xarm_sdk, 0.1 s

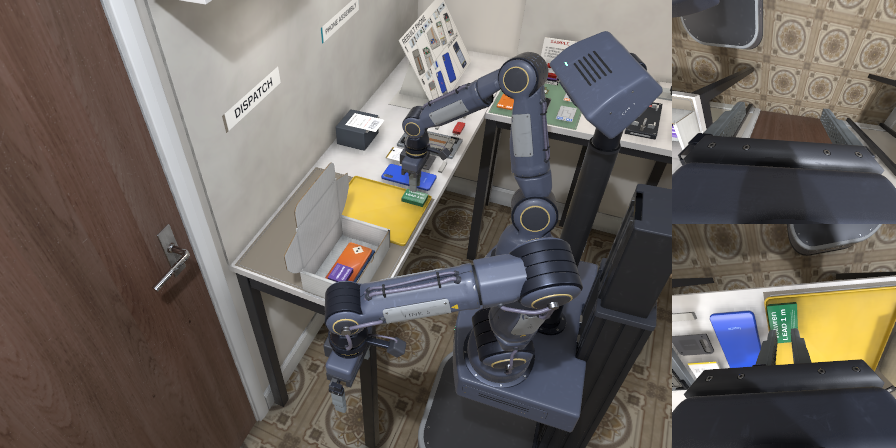R 406 -312 64, 0 0 -100, 6 100 0, 20. L 305 421 195, 0 0 -100, 0 100 0, 110. Base. Camera 60 906 1137, 33 -64 -70, -92 -39 -7
right.set_servo_cartesian([406.4, -312.2, 63.7, 179.8, 0.0, 176.4])
right.set_gripper_position(151)
left.set_servo_cartesian([305.2, 421.2, 195.4, -179.9, -0.1, 180.0])
left.set_gripper_position(850)
base.move(0.0, 0.0, 0.0)

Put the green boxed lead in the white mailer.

right.set_servo_cartesian([406.0, -312.6, 52.1, 179.8, 0.0, 176.3])
left.set_servo_cartesian([305.2, 421.2, 195.5, -179.9, -0.1, 180.0])
base.move(0.1, 0.1, 0.0)
